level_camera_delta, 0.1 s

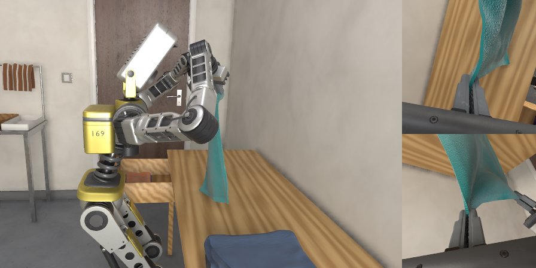R 76 113 1140, 38 65 66, -84 -4 53, 3. L 46 181 1372, 49 85 -21, -87 46 -19, 3. Base. Camera 1363, 1 24 97, 100 -5 0

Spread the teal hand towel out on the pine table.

R486507496501490498498 L483486503512495496497 B500500500
